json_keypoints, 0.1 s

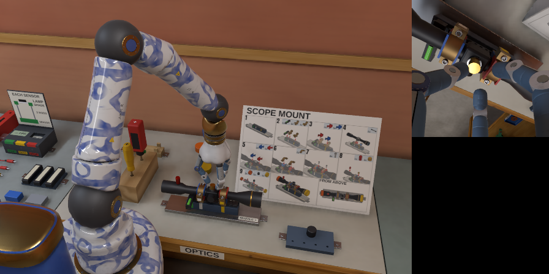R 384 -196 131, -1 0 -100, -1 -100 0, 32, tips 0 -24 147, 21 12 146, -21 12 146. Base. Camera -491 -384 915, 80 19 -57, 22 -98 -3
{"arm": {"points": [385.3, -195.9, 251.1, 384.4, -170.1, 131.1, 383.8, -221.9, 131.1], "thumb": [0.0, -23.6, 146.9], "index": [20.9, 11.9, 146.3], "middle": [-20.9, 11.9, 146.4]}, "base": [0.0, 0.0, 0.000]}

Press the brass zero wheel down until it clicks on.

{"arm": {"points": [382.9, -211.3, 245.9, 383.7, -184.9, 126.0, 383.0, -236.7, 125.7], "thumb": [0.0, -23.7, 146.9], "index": [21.1, 11.9, 146.3], "middle": [-20.8, 11.7, 146.4]}, "base": [0.2, -0.1, 0.000]}
